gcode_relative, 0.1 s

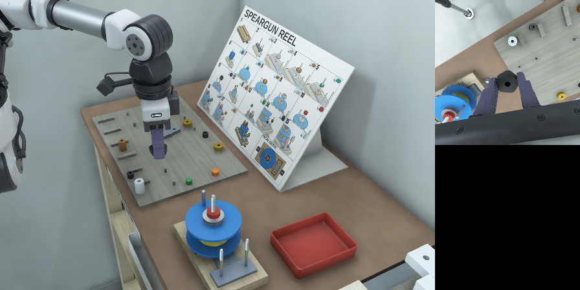R 539 -16 996, 0 0 -100, 46 89 0, 31. Base. Camera 191 -638 1503, 51 64 -58, 78 -62 0

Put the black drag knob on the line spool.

G91 G1 X-2.2 Y-25.5 Z5.7 A-0.2 B-0.4 C7.5 S0.2
